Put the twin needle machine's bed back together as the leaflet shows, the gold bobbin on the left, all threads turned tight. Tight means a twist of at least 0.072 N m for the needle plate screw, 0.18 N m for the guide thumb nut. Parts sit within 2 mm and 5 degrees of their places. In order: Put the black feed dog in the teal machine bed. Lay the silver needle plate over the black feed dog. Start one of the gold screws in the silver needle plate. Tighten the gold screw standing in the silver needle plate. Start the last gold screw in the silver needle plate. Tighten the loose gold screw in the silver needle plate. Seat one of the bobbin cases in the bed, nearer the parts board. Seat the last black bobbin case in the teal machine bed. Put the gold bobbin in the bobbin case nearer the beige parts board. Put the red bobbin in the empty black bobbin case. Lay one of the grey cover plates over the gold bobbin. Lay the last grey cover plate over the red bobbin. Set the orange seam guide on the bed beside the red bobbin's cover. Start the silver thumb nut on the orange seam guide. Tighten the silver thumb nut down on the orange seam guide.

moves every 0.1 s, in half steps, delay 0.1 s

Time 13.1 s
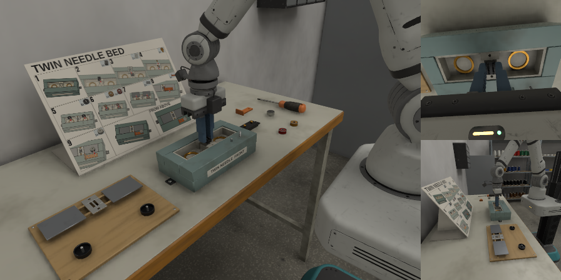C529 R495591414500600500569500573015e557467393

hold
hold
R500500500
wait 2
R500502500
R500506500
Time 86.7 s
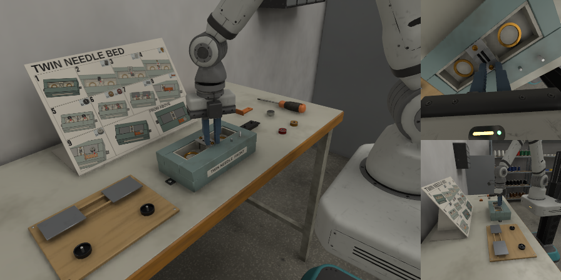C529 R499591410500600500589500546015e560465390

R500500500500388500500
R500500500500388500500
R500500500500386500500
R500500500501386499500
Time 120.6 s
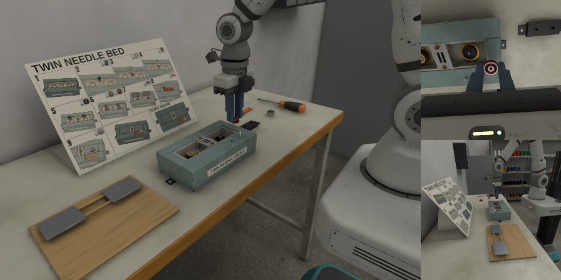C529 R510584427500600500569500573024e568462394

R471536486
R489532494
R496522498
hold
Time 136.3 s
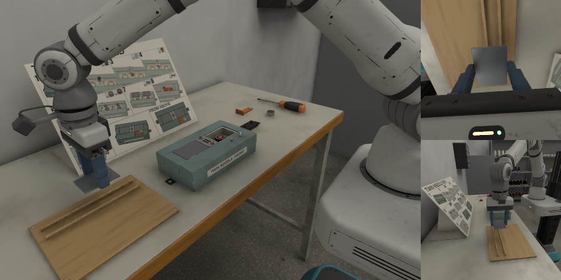C529 R445586373499600500427499569055e528487375

R585494572
R585496572
R584498570
R584500570
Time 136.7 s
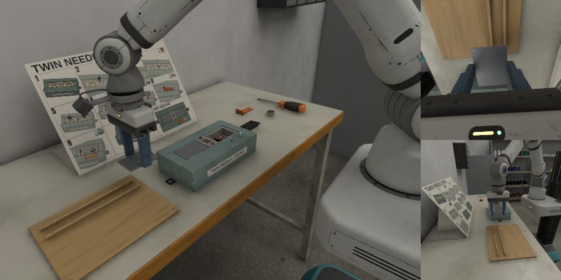C529 R463586388499600500427499569055e540476382

R585498572
R585498572
R584498570
R584498570
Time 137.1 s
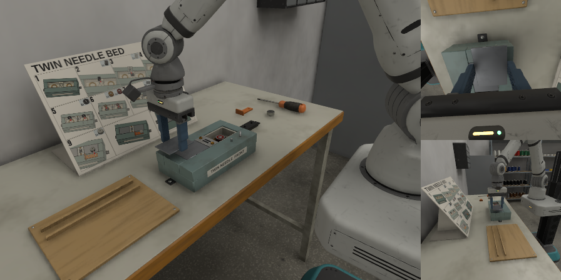C529 R481586404499600500427499569055e552469388

R584498570
R584500570
R578502567
R562512555
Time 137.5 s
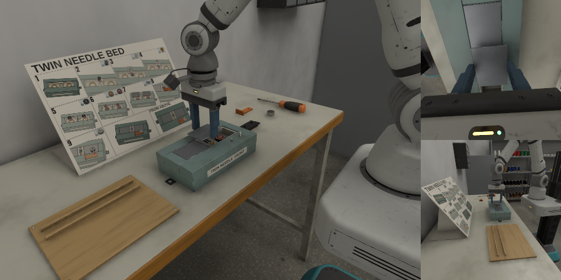C529 R499586419499600500427500569055e562464393

R545522538
R523524520
R508518506
R500508500
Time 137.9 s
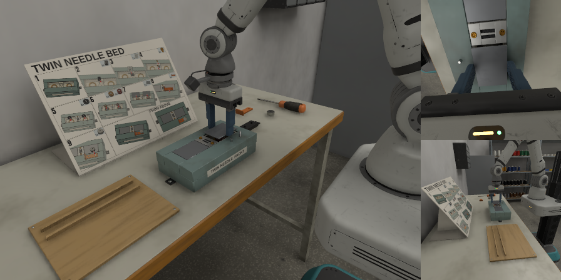C529 R505591424500600500427500569055e563465396

hold
R500500500
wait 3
R500500500
R499502499
hold
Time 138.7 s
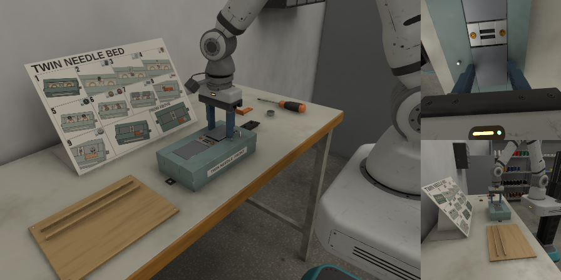C529 R505591424500600500427500569055e562465396

R500502500500500500510
R500500500500500500505
hold
hold
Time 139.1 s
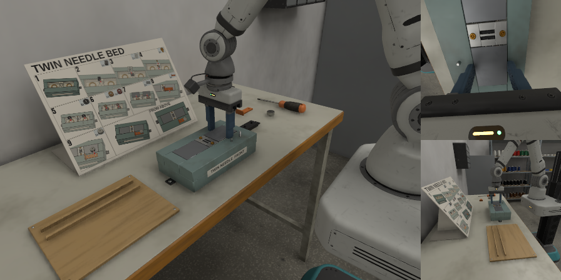C529 R505591424500600500427500569065e562465396

hold
hold
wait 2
R503484503
R504470510
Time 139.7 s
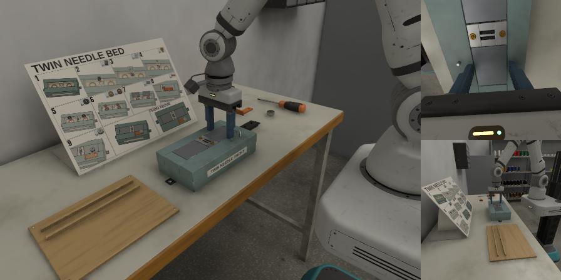C529 R505591424500600500427500569060e563465396

R515470538
R524480569
R533490594
R537496601500500500474
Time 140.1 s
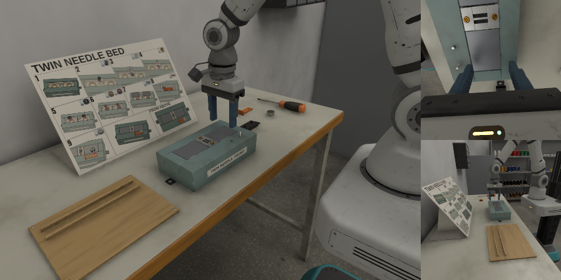C529 R509586434500600500427500569060e567464400

R538500606
R538500606
R538500606
R538502606
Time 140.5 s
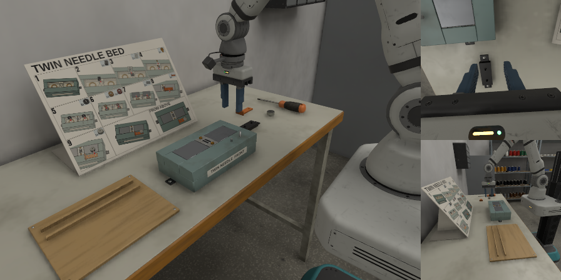C529 R517586457499600500427500569035e568467410

R538506606
R538512606
R535522600
R531536593
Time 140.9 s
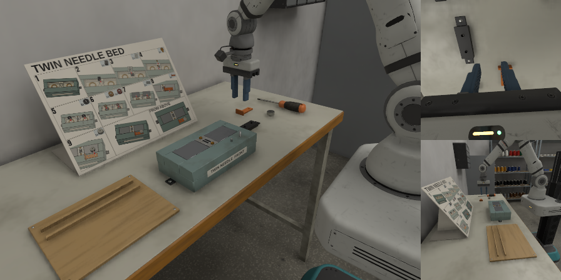C529 R525587480500600500427500569034e568473423

R524546567
R513550539
R505538517
R501524504
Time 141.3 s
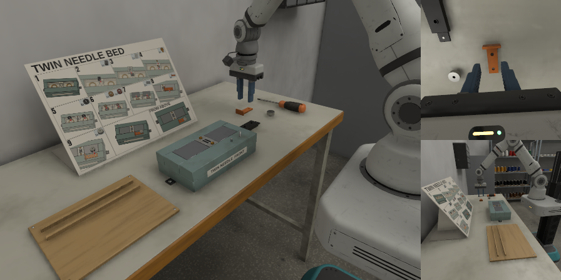C529 R529597492500600500427500569034e567479432

R501510499
hold
R500500500
hold
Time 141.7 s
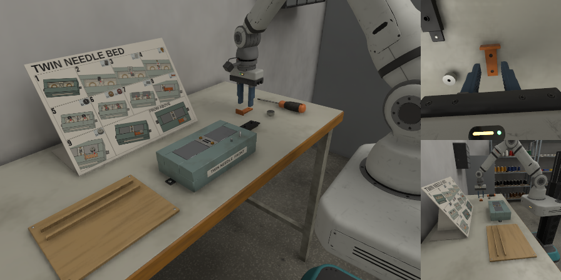C529 R529599493500600500427500569034e566480433

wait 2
R500516500
R499532501
R499534501
R500524500
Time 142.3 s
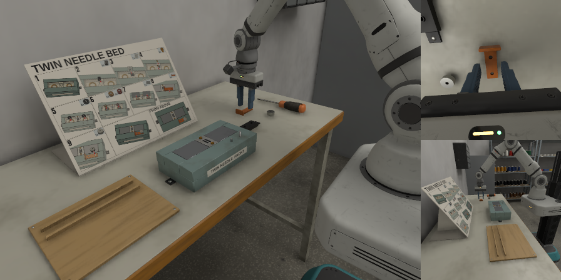C529 R529604493500600500427500569034e565482435

R501512499
hold
hold
R500498500500500500466
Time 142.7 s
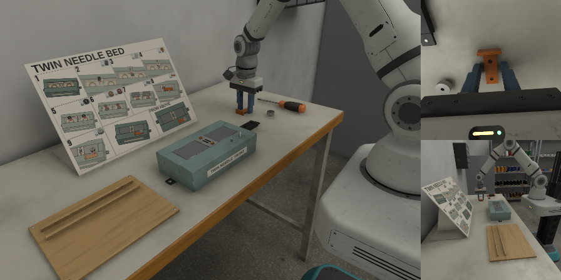C529 R529606493500600500427500569034e565483436

hold
hold
hold
hold
hold
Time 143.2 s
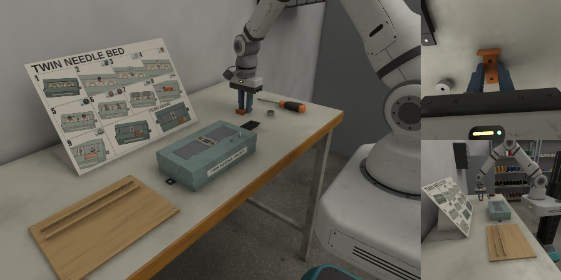C529 R529606493500600500427500569022e565483436

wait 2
R499486499
R499466496
R498444483
R495430467
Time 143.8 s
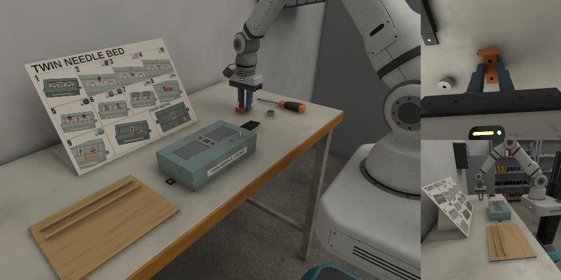C529 R529601492500600500427500569022e566480432

R488430441
R484440418
R482458404
R481472397
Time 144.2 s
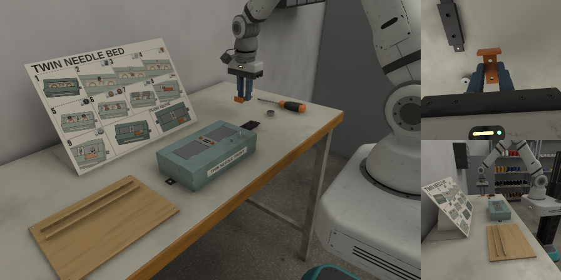C529 R526588478500600501427499569022e570470418

R481484394
R479490393
R479496393
R481498394
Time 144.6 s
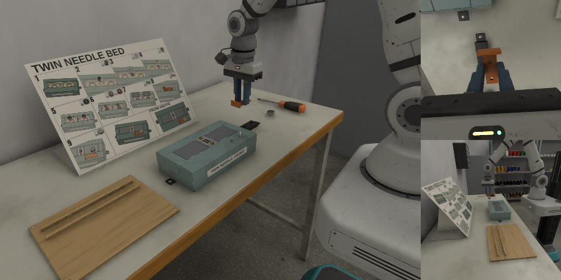C529 R522585455500600501427499569022e571464405

R481500394
R479500393
R479500395
R480498400
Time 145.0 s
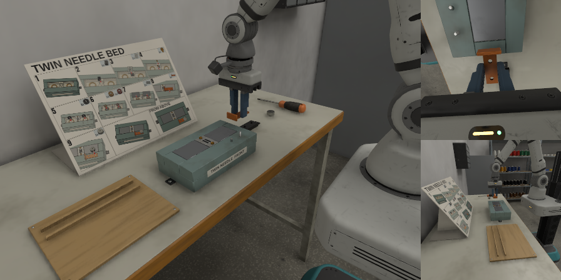C529 R517585432500600501427499569022e573461394

R484500415
R487502434
R491506463
R495510486
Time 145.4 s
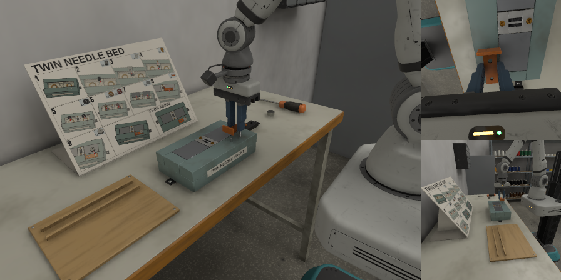C529 R514585415500600501427499569022e573460389

hold
R500502500
hold
hold
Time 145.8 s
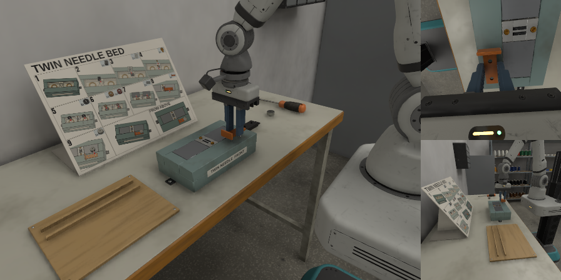C529 R514586415500600500427500569022e572460389

hold
R500502500
hold
R500504500
R500504500
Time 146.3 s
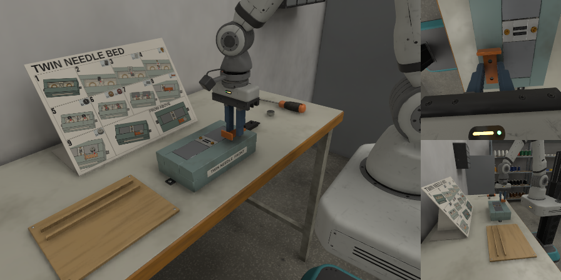C529 R514587415500600500427500569022e572460389

R500506500
R500508500
R501508499
R501508499
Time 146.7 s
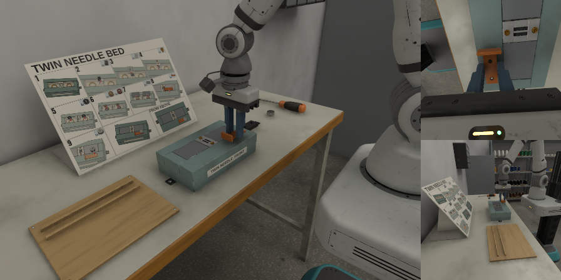C529 R514588415500600500427500569022e571461390

R500508500
R500508500
R500508500
R500508500
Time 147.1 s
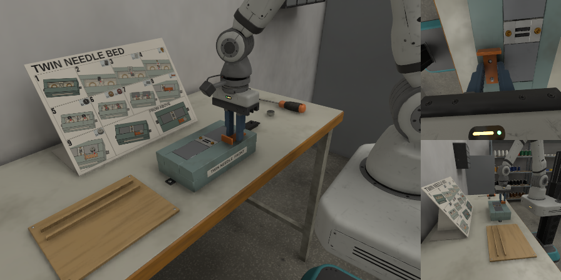C529 R514590414500600500427500569022e569461391

hold
hold
R500502500500500500510
R500502500500500500506
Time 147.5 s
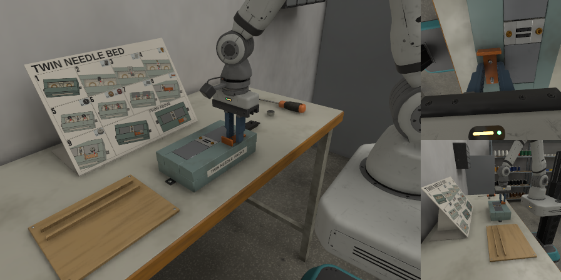C529 R514591414500600500427500569022e569461391

hold
hold
R500496500
R500484500
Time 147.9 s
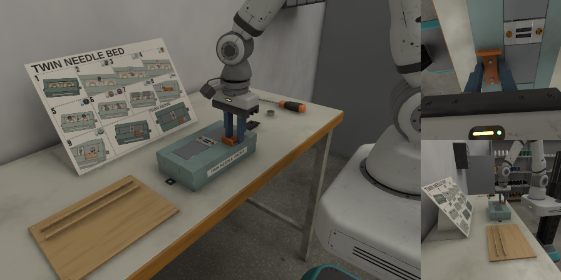C529 R514591414500600500427500569028e569461391

R504472504
R515472526500494500500
R529480554500488500500
R539490577500484500500
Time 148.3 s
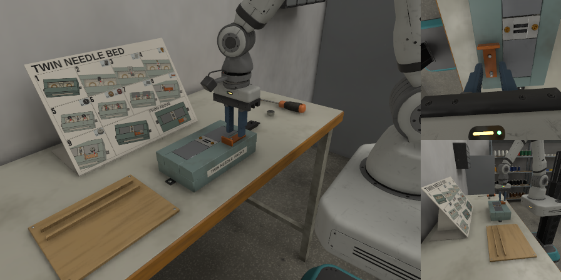C529 R516586418500600500425500566028e574460391

R546496588500484500511
R550500592500484500500
R551500594501482499500
R551500594501482499500
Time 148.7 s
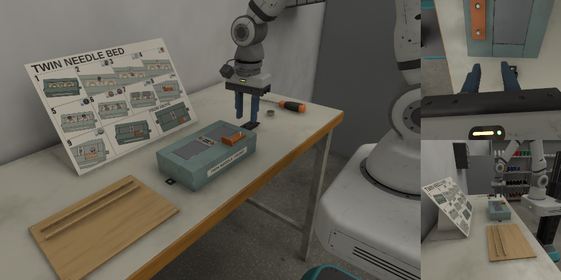C529 R526586437499600499418500557039e577460398

R550500595501482499500
R551502596501482499500
R550504595501484499500
R551508594500484500500
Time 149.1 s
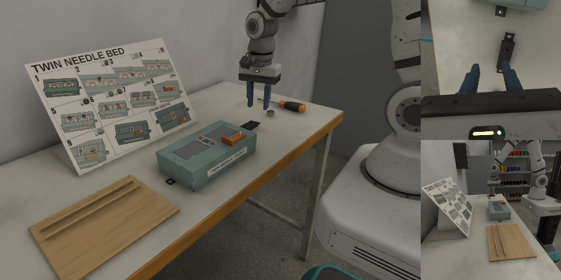C529 R537586457500600500411500546039e578463407

R550516592500482500500
R546528588501482499500
R539540577501482499500
R529548554503482500500
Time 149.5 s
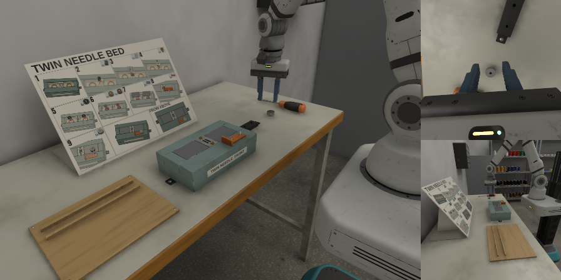C529 R547590476500600499406500534039e579468420

R517550531503484500500
R506536510501488499500
R501522501
R500510500500498500500
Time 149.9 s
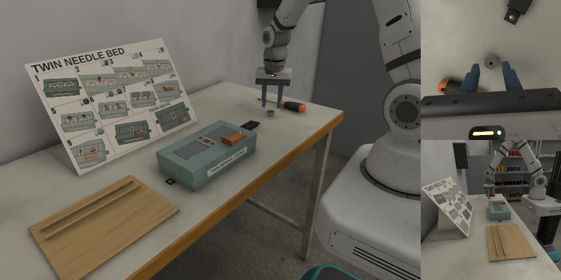C529 R550599483500600500403500524039e577472427

hold
hold
hold
hold
R500504500500472500500
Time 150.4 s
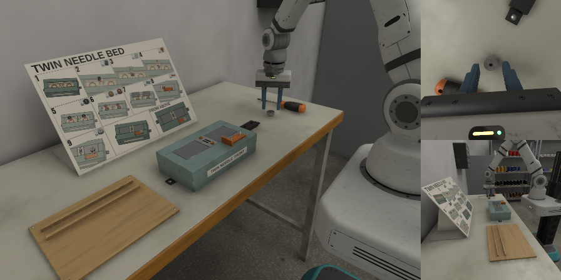C529 R550600483500600500403500523039e577472427

R500508500500446500500
R500514500500458500500
R500516500
R500516500
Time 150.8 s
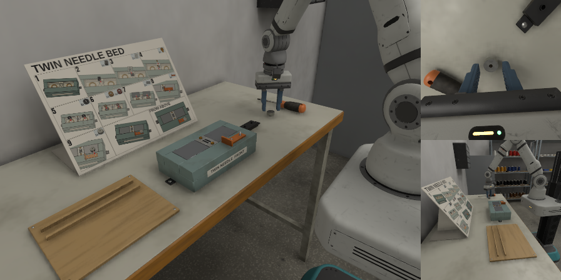C529 R550602483500600500400500497039e576473429

R500512500501500501462
R501506499
hold
R500500500
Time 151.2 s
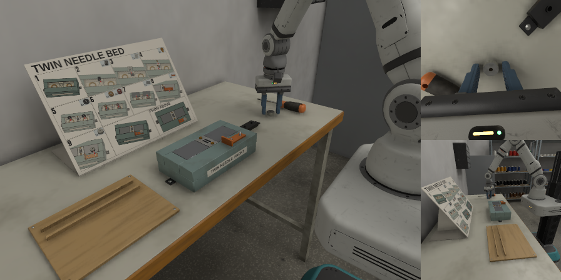C529 R550604482500600500400500497033e576474430

hold
hold
hold
hold
R499484499500494500500
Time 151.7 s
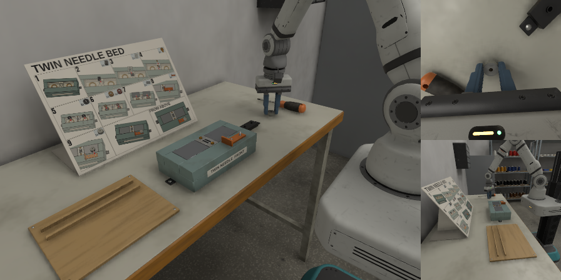C529 R550604482500600500400500497025e576474430

R497464497500488500500
R491440484500480500500
R484426466500474500500
R471430440499470499500
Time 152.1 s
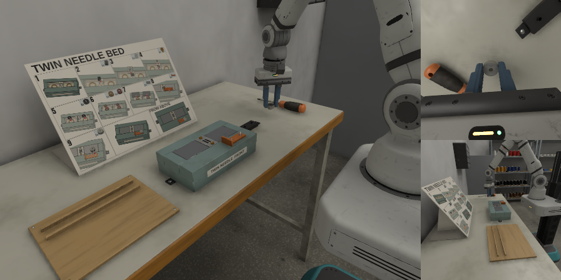C529 R548593479499600501401500483025e579468421

R461442420499470499500
R453460408500472500500
R450476402499472501500
R449488401499470501500
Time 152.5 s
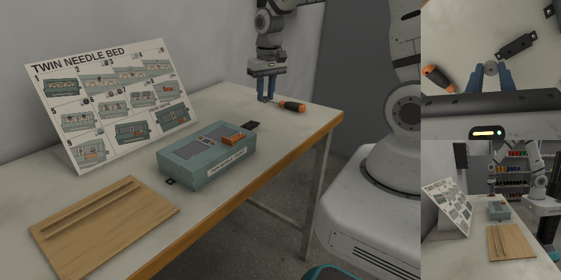C529 R539584460500600501407500462025e580462406

R448496399499470501500
R449500398499472501500
R449500398499472499500
R448500399499472499500
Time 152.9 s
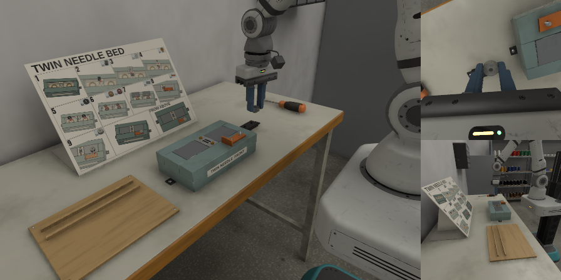C529 R528583438500600501418501443025e579459396

R449500404499470501500
R458502417499470501500
R468504434499472501500
R480508462499480501500
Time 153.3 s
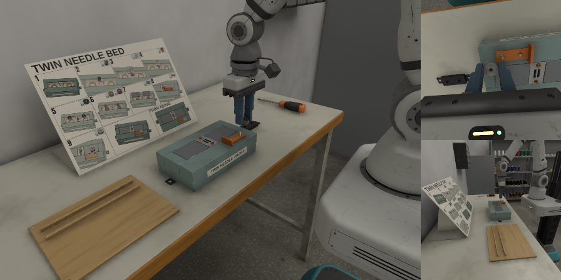C529 R519583420500600501432501426025e577459390

R491510484499488501500
R497508497
hold
hold
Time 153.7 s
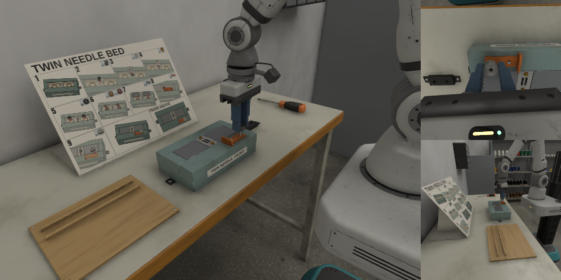C529 R518585418499600500436500423025e575459390

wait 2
R500500500
R500502500
R500504500
R500504500
R500506500
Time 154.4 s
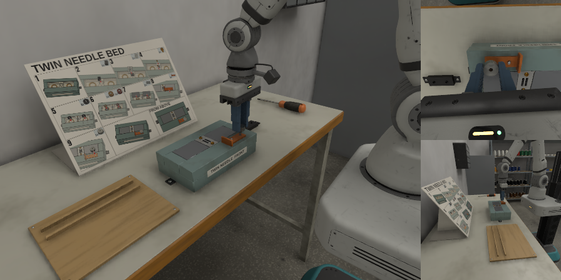C529 R518586418499600500436500423025e575460390

R500506500
R500508500
R500506500
R500504500
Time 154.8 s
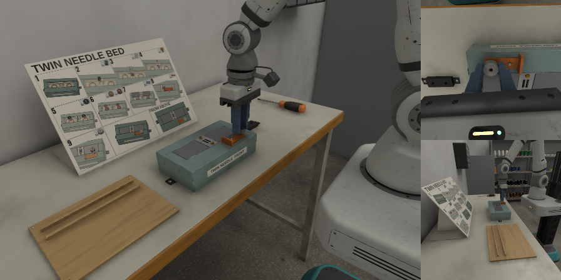C529 R518587418499600500436500423025e574460391

hold
hold
R500502500500550500500
R499500499500600500500
R499500499500620500500
